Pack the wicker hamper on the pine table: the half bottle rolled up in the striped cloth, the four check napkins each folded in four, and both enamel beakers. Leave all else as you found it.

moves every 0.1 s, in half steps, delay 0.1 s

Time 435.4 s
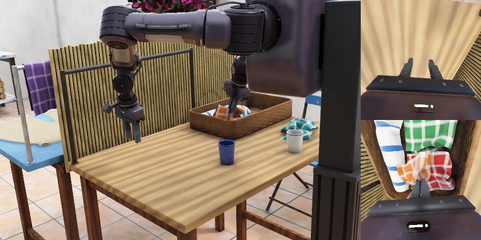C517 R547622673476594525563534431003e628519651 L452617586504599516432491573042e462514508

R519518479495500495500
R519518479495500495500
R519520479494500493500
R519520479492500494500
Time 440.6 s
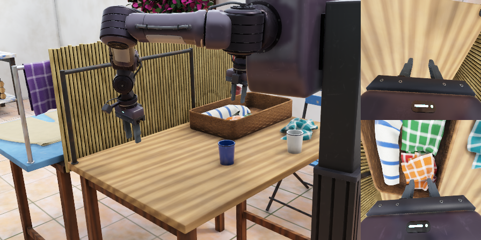C517 R553609669490599509581513444034e629515651 L452617586504599516432491573042e462514508

R489506499501468496500
R491506498499466496504
R491504498499466496500
R489504499501466496500
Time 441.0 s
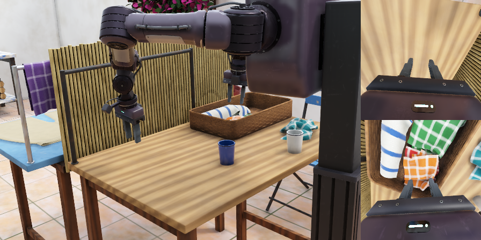C517 R551610669491599506593511466042e626514652 L452617586504599516432491573042e462515508

R489504497501466498500
R491504498500466498505
R491504498499466496500
R489506499501468496500
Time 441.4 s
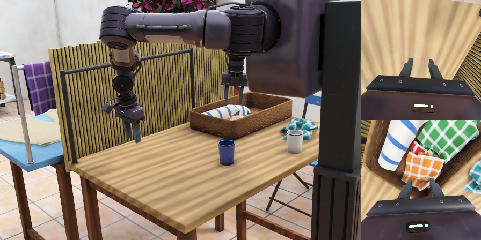C517 R548612669492600504599509492047e622514653 L452617586504599516432491573042e462514508

R489506499501468498500
R491504498500466498504
R491504498499466496500
R489504499501466496500e468490504
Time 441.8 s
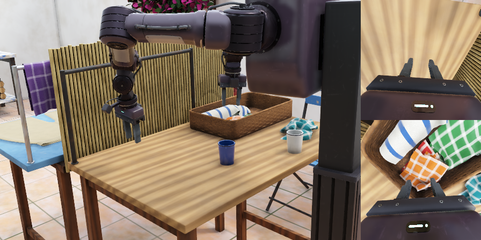C517 R546613670494600502598506518051e617513653 L452617586504599516432491573042e462514508

R490504501501466498500e466492503
R490504501501466498505e469494502
R491506498501466496500
R489504499499468496500
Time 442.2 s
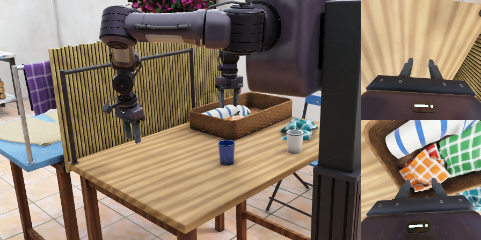C517 R543615670496600501590503544056e612512654 L452617586504599516432491573042e462514509

R491504498500468498500
R491504498501466498504
R492508500501466496500
R492512500499466496500e471514501
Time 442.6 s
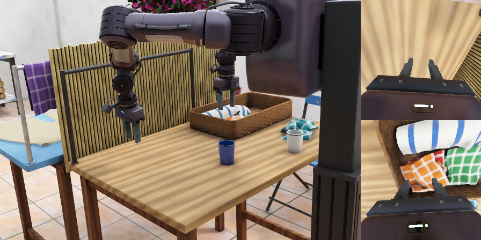C517 R541616671499600500576501565060e607511654 L452617586504599516432491573042e462514508

R492520500500466498500
R491530498500466500500
R491536498500468500500
R492536500502470500500
